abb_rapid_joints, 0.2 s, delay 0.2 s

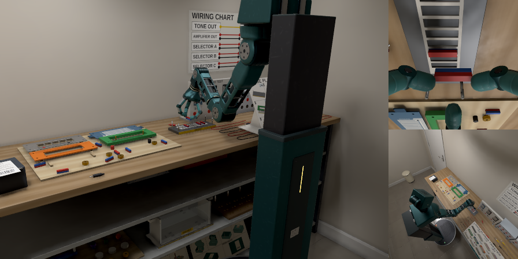R joints 8 30 100 4 -97 -153, 558 -12 74, -2 35 -94, -88 44 18, 38, tips 0 -31 137, 27 15 137, -18 11 132. Torso joints 665. Base. Camera -773 889 503, 78 -56 -29, -58 -82 2
MoveAbsJ [8.3,30.1,99.9,3.8,-96.6,-152.7], vmax, fine, tool0;
g_MoveTo 38.5;
Set_thumb [0.0,-30.9,136.6];
Set_index [26.6,15.3,136.7];
Set_middle [-18.3,10.6,132.4];
Set_torso [664.9];
Set_base [0.0,0.0,0.0];

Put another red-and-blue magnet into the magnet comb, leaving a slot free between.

MoveAbsJ [14.2,31.4,90.6,6.5,-88.8,-158.1], vmax, fine, tool0;
g_MoveTo 24.0;
Set_thumb [0.0,-24.3,133.5];
Set_index [17.9,10.5,131.9];
Set_middle [-18.3,10.2,132.1];
